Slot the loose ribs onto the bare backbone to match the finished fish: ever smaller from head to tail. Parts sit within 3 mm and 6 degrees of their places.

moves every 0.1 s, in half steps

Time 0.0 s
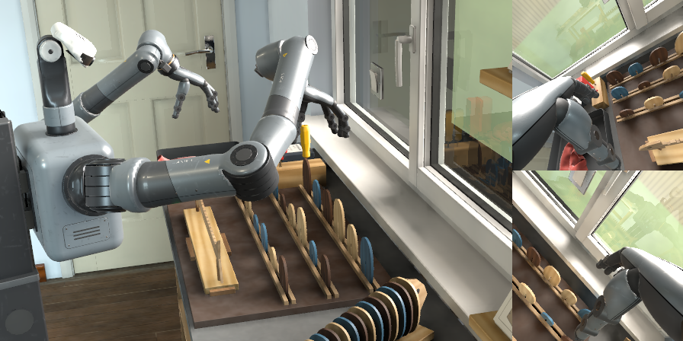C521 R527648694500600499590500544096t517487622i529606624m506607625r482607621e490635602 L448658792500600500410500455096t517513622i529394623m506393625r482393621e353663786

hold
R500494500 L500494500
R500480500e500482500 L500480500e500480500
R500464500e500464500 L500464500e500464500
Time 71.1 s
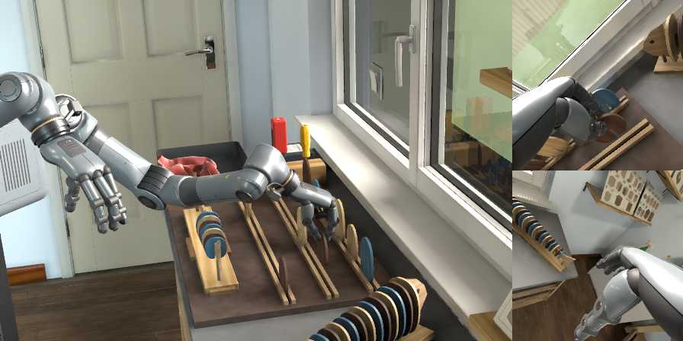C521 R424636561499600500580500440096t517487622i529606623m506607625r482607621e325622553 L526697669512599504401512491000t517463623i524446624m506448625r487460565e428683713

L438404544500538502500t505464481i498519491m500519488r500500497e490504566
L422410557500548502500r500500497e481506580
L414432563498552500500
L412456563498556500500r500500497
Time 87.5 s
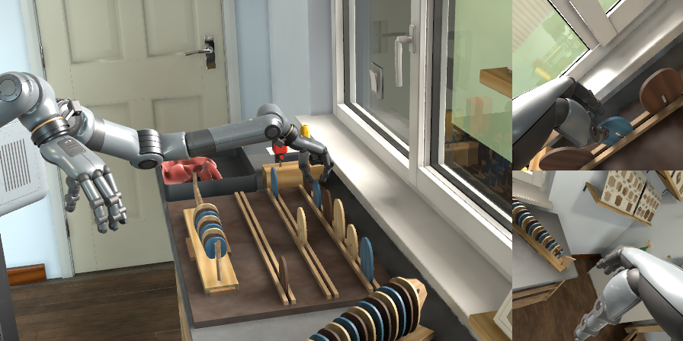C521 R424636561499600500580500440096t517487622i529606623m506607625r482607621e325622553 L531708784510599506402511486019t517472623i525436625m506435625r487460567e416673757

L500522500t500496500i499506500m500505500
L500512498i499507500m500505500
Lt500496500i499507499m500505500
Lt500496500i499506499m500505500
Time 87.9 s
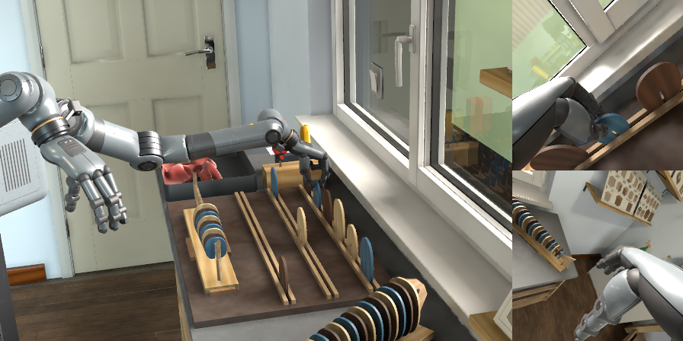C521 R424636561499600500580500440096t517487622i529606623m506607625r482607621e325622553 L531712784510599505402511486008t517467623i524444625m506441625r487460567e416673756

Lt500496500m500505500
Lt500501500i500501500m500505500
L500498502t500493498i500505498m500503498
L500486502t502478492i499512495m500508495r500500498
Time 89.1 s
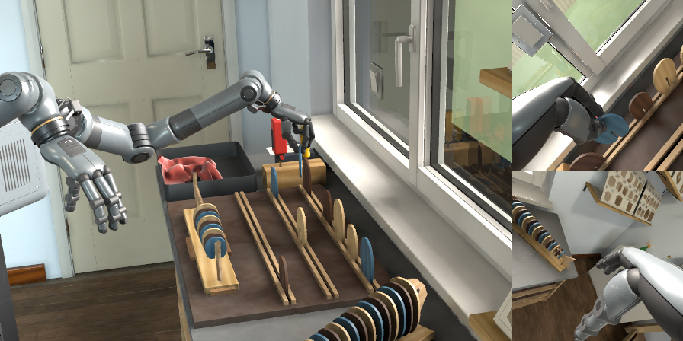C521 R424636561499600500580500440096t517487622i529606623m506607625r482607621e325622553 L517681774512599502402512513000t517463623i524447625m506447624r487460560e407671766

L406484433498556502500r500499498
L406496433498556502500
L406500433498556502500
L406502433498556502500r500499498
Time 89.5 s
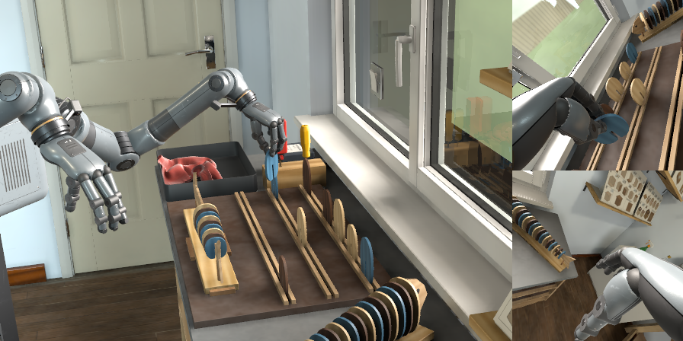C521 R424636561499600500580500440096t517487622i529606623m506607625r482607621e325622553 L497679759512599497415512552000t517463623i524447625m506447624r487459558e395677768

L406502435498556502500
L408500435498556500500
L408500433496558500500
L408502433498558502500
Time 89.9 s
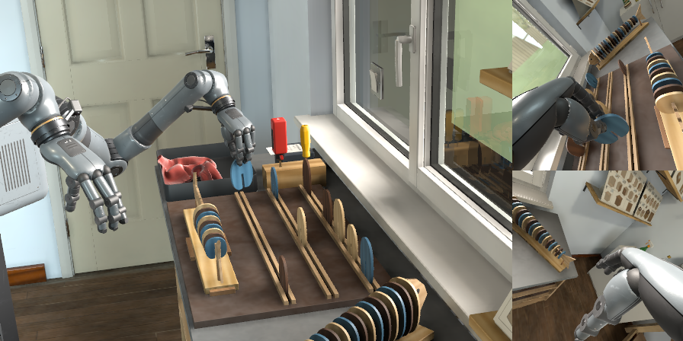C521 R424635561499600500580500440096t517487622i529606623m506607625r482607621e325622553 L476679745510599492444512582000t517463623i524447625m506447624r487458556e387682768

L410504435498556502500e462492516
L418512441498550502500e460488520
L430518450498542502500e464488516
L452520464496528502500e470484518
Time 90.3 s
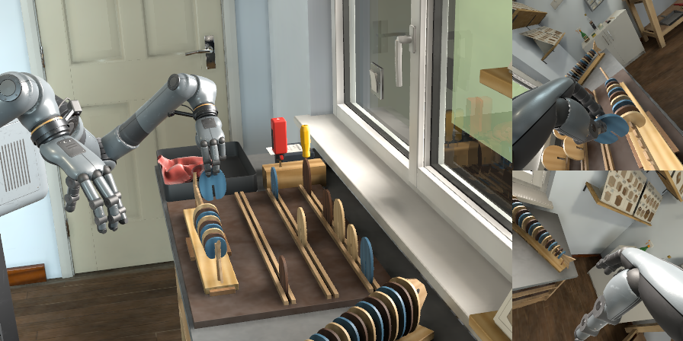C521 R424636561499600500580500440096t517487622i529606623m506607625r482607621e325622553 L460681733506599489474512596000t517463623i524447625m506447624r487458556e378680771

L474518478498516502500e480488512
L488512490498508502500
hold
hold
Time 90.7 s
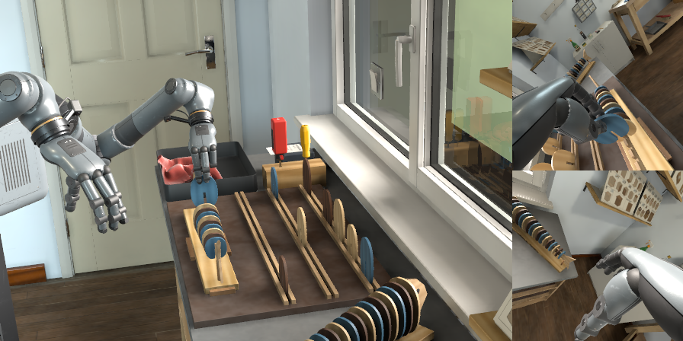C521 R424636561499600500580500440096t517487622i529606623m506607625r482607621e325622553 L455684729504599488485513598000t517463623i524447625m506447624r487458556e375679772

hold
L500502498496500504500
L498508498494498508500
L498520500
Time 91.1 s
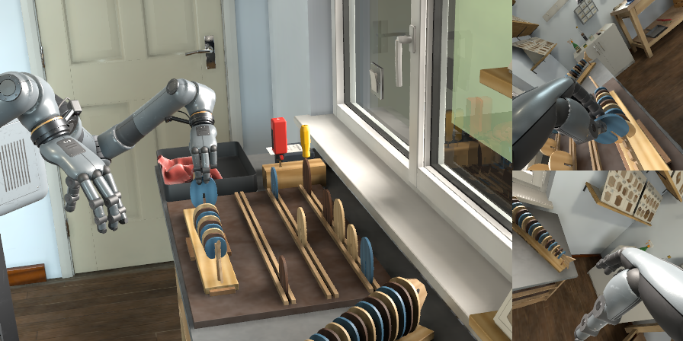C521 R424636561499600500580500440096t517487622i529606623m506607625r482607621e325622553 L455685728501599485483515598000t517463623i524447625m506447624r487458556e376679772

L500532500
L500542498
L500548500
L500542500
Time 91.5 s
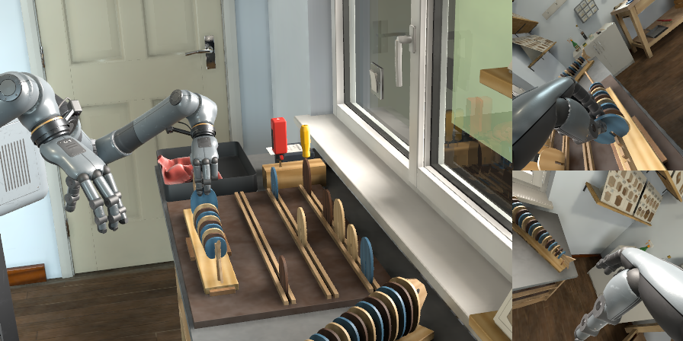C521 R424636561499600500580500440096t517487622i529606623m506607625r482607621e325622553 L455693728501599485483515597000t517463623i524447625m506447624r487458556e373682770

L500530500
L500514500
L500506500
Lt507464481i498523488m500515491r500499500
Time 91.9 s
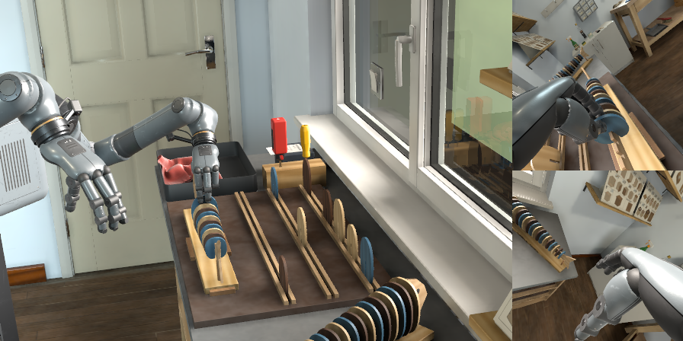C521 R424635561499600500580500440096t517487622i529606623m506607625r482607621e325622553 L455698728501599485483515597000t517463623i524447625m506447624r487458556e372683770

hold
hold
L500500500t503481493i499512495m500508496
L500502500t499500500i500501500m500501500r500501500
Lt500501500i500499500m500499500
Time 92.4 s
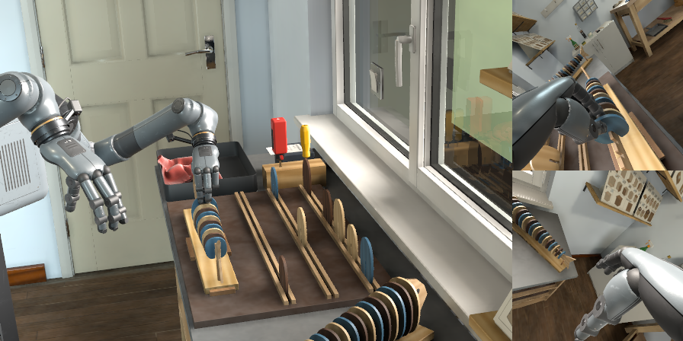C521 R424636561499600500580500440096t517487622i529606623m506607625r482607621e325622553 L455698728501599485483515597002t516465624i524446625m506446624r486458556e371683770

Lt500501500i500498500m500498500
Lt500501499i500498499m500498499
L498496502t500502500i500497500m500497500
L498492504t500504500i501493500m500495500r500501504
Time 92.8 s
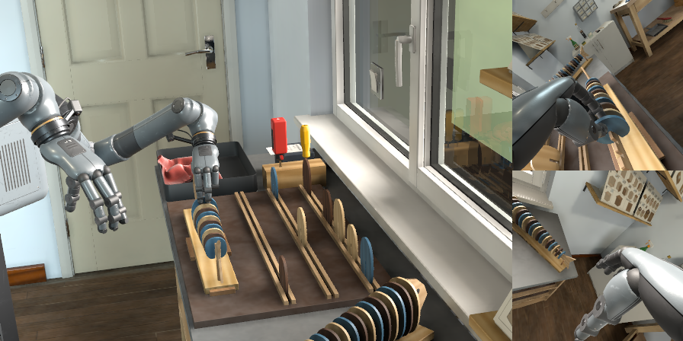C521 R424636561499600500580500440096t517487622i529606623m506607625r482607621e325622553 L455698729501599485483515597006t516466623i524444625m506444624r487458556e371683770

L498490504t500503500i501494500r500501505
Lt501500500r500501505
Lt500499500i500499500r500501506
L500498500r500500505
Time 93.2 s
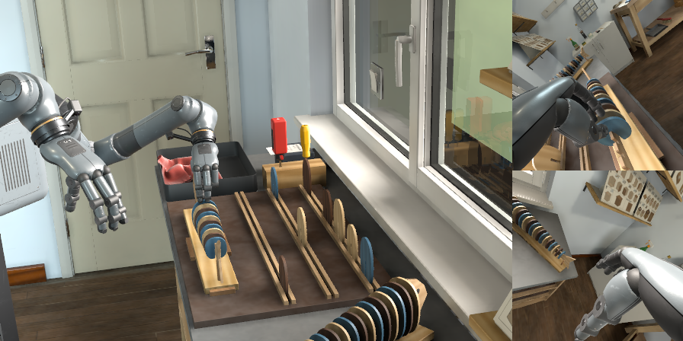C521 R424636561499600500580500440096t517487622i529606623m506607625r482607621e325622553 L454697729501599485483515597012t517468623i525438625m506440624r487460564e371682770

Lr500500504
Lm500499500
Lr500500501
L502494500t500506500i501494500m500493500
L502480498500498500500t500507500i501493500m500493500
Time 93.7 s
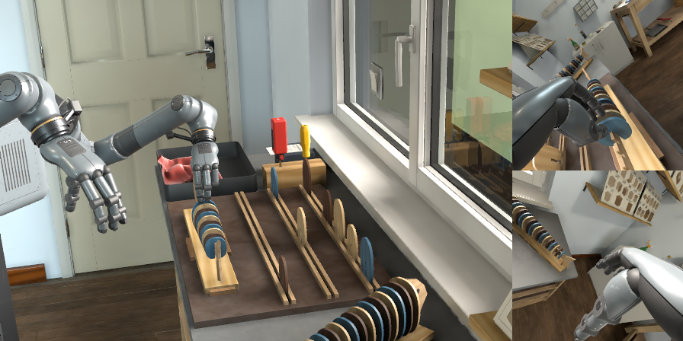C521 R424635561499600500580500440096t517487622i529606623m506607625r482607621e325622553 L454696729501599485483515597014t516469623i525438625m506438624r487460566e372682770

L508462488500490500500
L520446472500482502500
L534450452502470502500
L546470436504458500500
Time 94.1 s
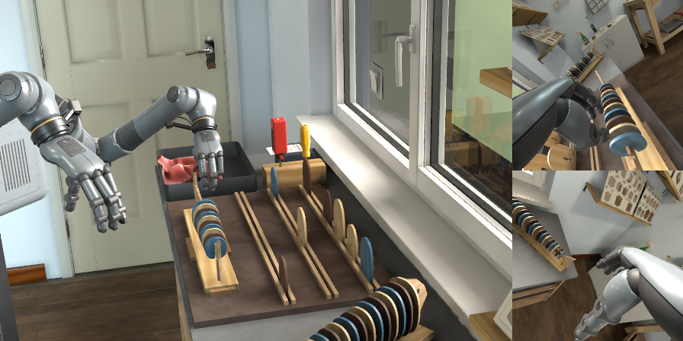C521 R424635561499600500580500440096t517487622i529606623m506607625r482607621e325622553 L459686723502599486470514594026t516475623i525432625m506432624r487460566e377681771

L554488424502450500500
L557496418502446500500
L559500418502444498500
L559500418502444498500
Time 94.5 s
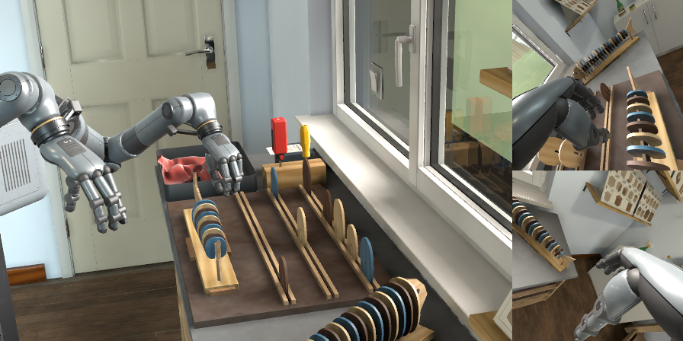C521 R424635561499600500580500440096t517487622i529606623m506607625r482607621e325622553 L472685706506599490436512576026t516475623i525432625m506432624r487460566e386679770

L559500416502444498500
L559500416502444498500e586498461
L559508416502444498500e592500445
L561522416502444498500e592502433
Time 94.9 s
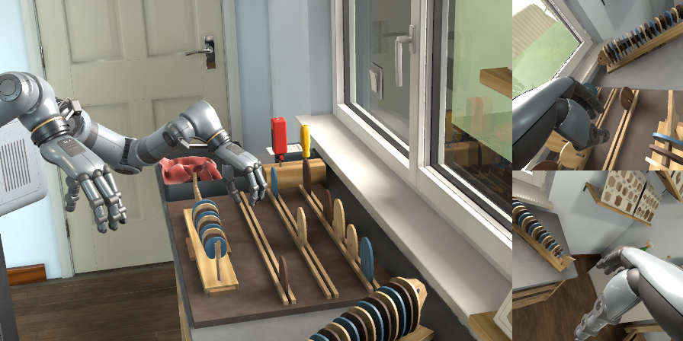C521 R424635561499600500580500440096t517487622i529606623m506607625r482607621e325622553 L485685688510599495410511543026t516475623i525432625m506432624r487460566e404678762

L561540416504444498500e585508417
L561558416504444500500
L555568420502448498500
L548572430502454498500
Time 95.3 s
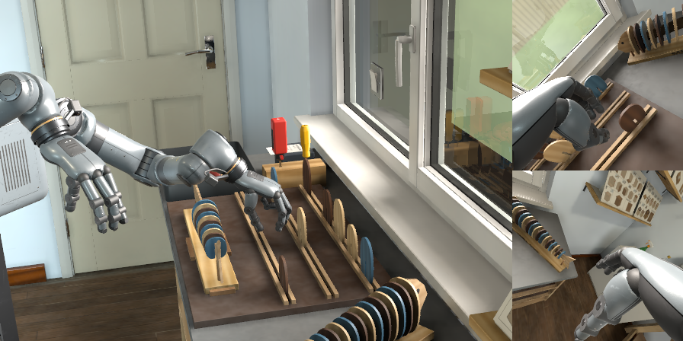C521 R424636561499600500580500440096t517487622i529606623m506607625r482607621e325622553 L498697671511599502401511504026t516475623i525431625m506432624r487460566e421681742

L536560446502466498500
L522542466502480498500
L510526482500490498500
L502510494500496500500
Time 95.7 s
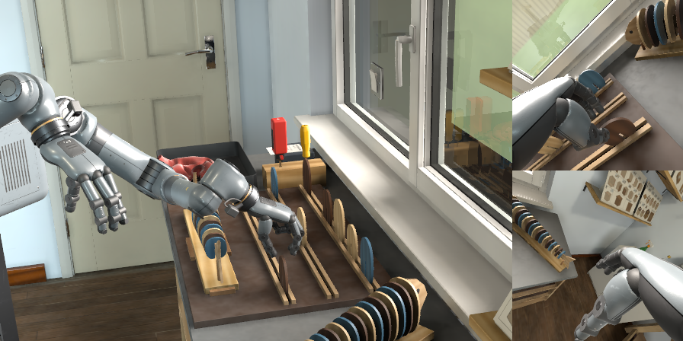C521 R424636561499600500580500440096t517487622i529606623m506607625r482607621e325622553 L504706662511599505402512486026t516475623i525431625m506432624r487460566e424683729

hold
hold
L500502500
L500506500t500495500i499506500m500504500
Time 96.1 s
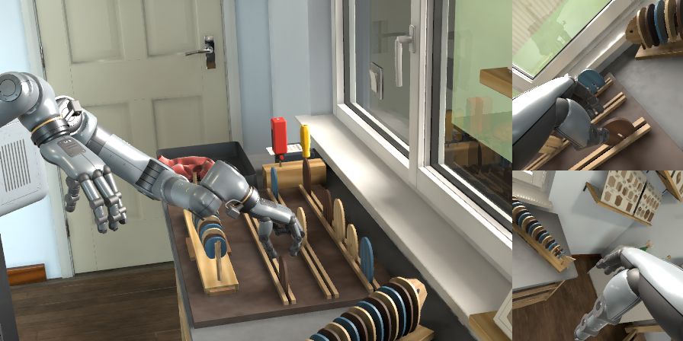C521 R424636561499600500580500440096t517487622i529606623m506607625r482607621e325622553 L504707662511599505402511486026t516475623i525432625m506432624r487460566e424684729

L500516500
L500522500498502500500t500495500i499506499m500504500
L500522500t500496500i499506499m500504500
L500516500t500496500i499505500m500504500
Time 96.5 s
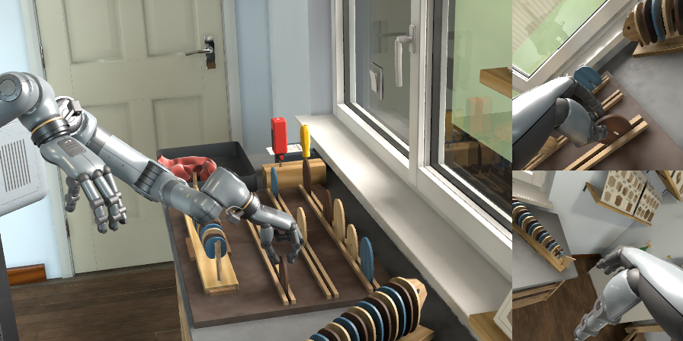C521 R424636561499600500580500440096t517487622i529606623m506607625r482607621e325622553 L504711662511599504402511486014t517469623i525440624m506437624r487460566e423685729

Lt500496500m500504500
L498502500t500496500i500504500m500504500
Lt500496500i500505500m500504500
Lt500496500i500505500m500504500
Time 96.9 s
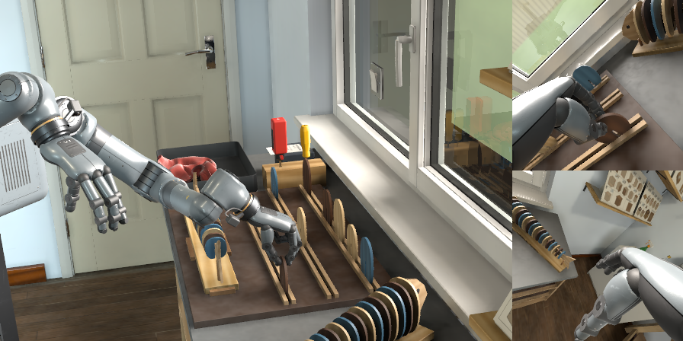C521 R424636561499600500580500440096t517487622i529606623m506607625r482607621e325622553 L504712662511599504402511486005t517465624i524444625m506442624r487460566e423685729

Lt500498500m500505500
L500492500t500501500i500500499m500505500
L500480500m500505500
L500456500t502484495i499509497m500505497r500500499
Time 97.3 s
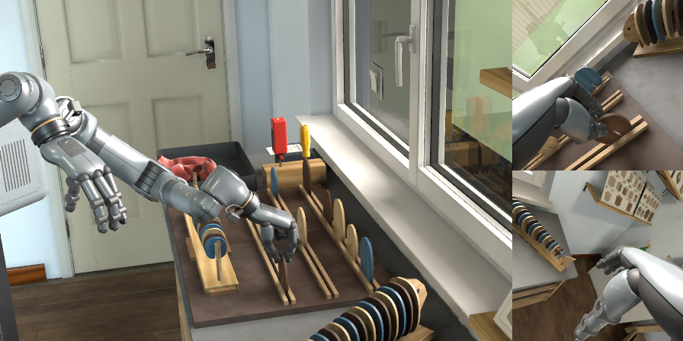C521 R424636561499600500580500440096t517487622i529606623m506607625r482607621e325622553 L504709662510599504402511486004t516466624i524445624m506447625r487460566e423685729

L496428502500502500500t504469487i499516494m500510493r500500497e520478502
L488408514500508500500t506459479i498522491m500514490
L478402532500518500500t506462479i498521490r500500497
L464402554500530500500t506463480i498522490m500516491r500500497
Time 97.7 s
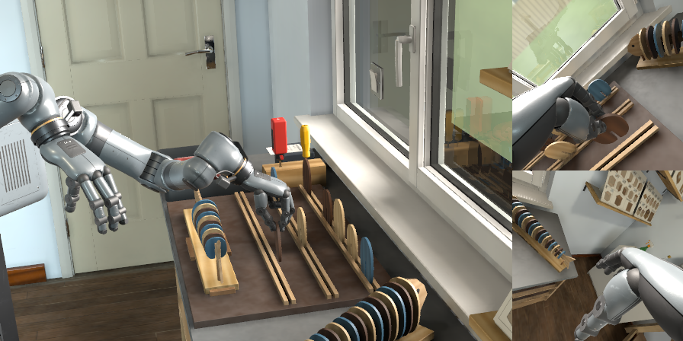C521 R424636561499600500580500440096t517487622i529606623m506607625r482607621e325622553 L501692665511599503401511493000t516462623i524446625m506446624r487460564e426680733

L450404572500544500500i498522489
L443416584500552500500r500500497
L439438588500554500500
L439464588500554500500r500500497
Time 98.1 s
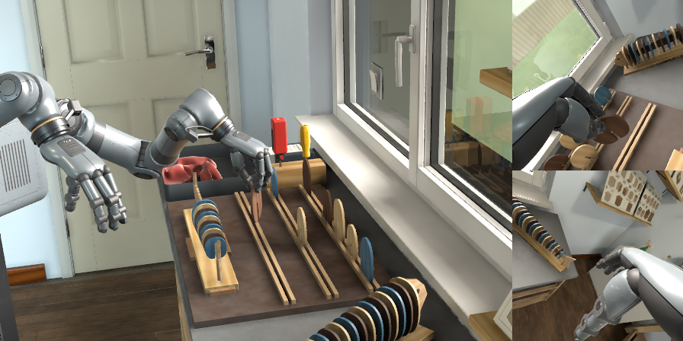C521 R424635561499600500580500440096t517487622i529606623m506607625r482607621e325622553 L488673685512599498407512533000t516462623i524446625m506446624r487460560e417678751

L439486588500556500500
L439498588500556500500
L441500590500556500500t507463480r500499498
L441500590498556502500
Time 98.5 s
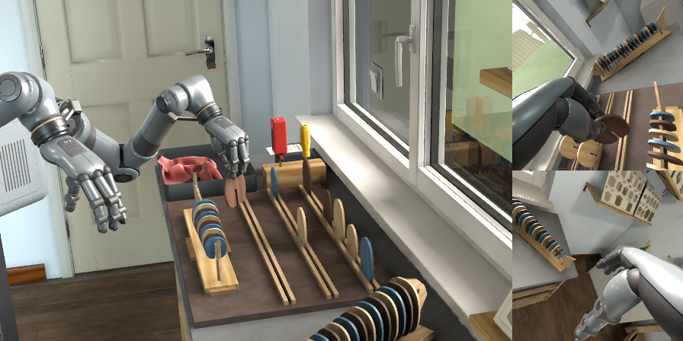C521 R424635561499600500580500440096t517487622i529606623m506607625r482607621e325622553 L475671704511599493428513569000t516462623i524446625m506446624r487459557e398683762

L441502590498556502500
L441502590500556500500r500498499
L441502590500556500500e458492522
L443508584500552502500e454472540
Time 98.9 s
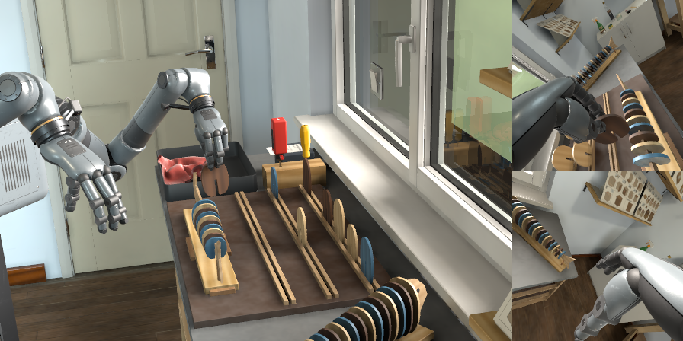C521 R424636561499600500580500440096t517487622i529606623m506607625r482607621e325622553 L461672723508599489462513592000t516462623i524446625m506446624r486457556e387684765

L450518574498546502500e450460548
L462530558498534502500e450460542
L476544538500522502500e458478522
L488546520500512502500e474496504
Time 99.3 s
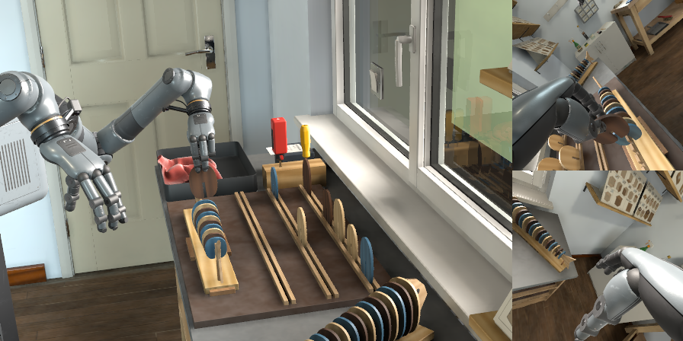C521 R424635561499600500580500440096t517487622i529606623m506607625r482607621e325622553 L454679734504599487484513598000t516462623i524446625m506446624r486457556e376678773

L496534506
L500520500
hold
Lt508464480
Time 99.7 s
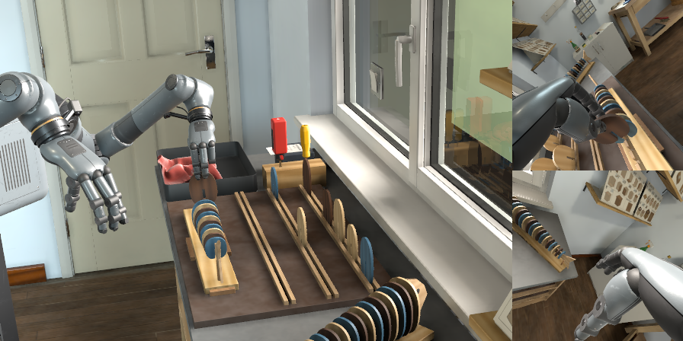C521 R424636561499600500580500440096t517487622i529606623m506607625r482607621e325622553 L454683734504599487485513598000t516462623i524446625m506446624r486457556e374679773

hold
hold
L502504500500494508500
L502508502498490514500
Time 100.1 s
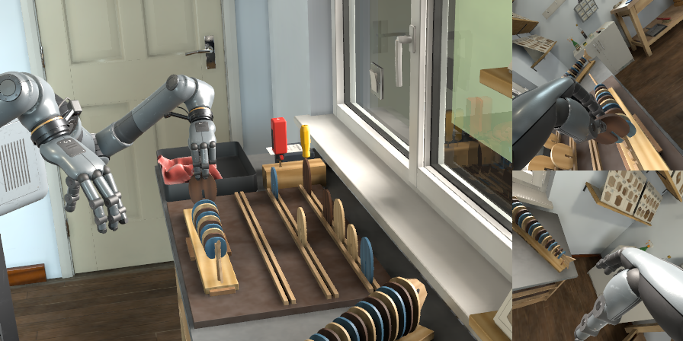C521 R424636561499600500580500440096t517487622i529606623m506607625r482607621e325622553 L454683734500599487482513597000t516462623i524446625m506446624r486457556e375678773

L502520502i498523488
L500532500
L500542500
L500548498
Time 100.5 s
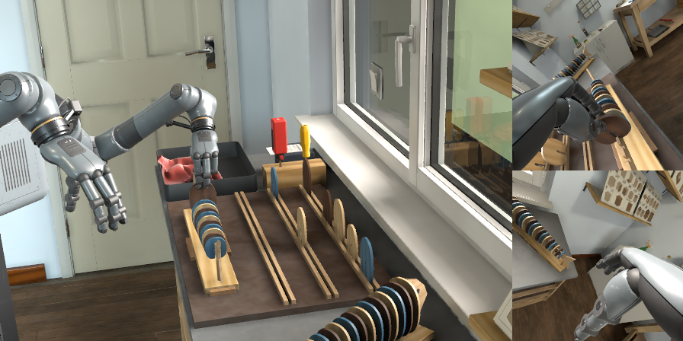C521 R424635561499600500580500440096t517487622i529606623m506607625r482607621e325622553 L454691734498599486480513597000t516462623i524446625m506446624r486457556e373680772

L500542498
L500530500
L500516500
L500506500
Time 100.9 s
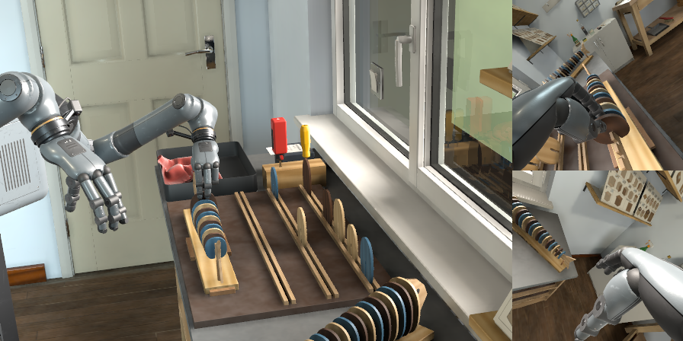C521 R424635561499600500580500440096t517487622i529606623m506607625r482607621e325622553 L454697734498599486480513597000t516462623i524446625m506446624r486457556e371681771

hold
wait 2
L500500500t504481493i499512495m500508496
L500502500t500501500i500501500m500501500
Li500499500m500499500
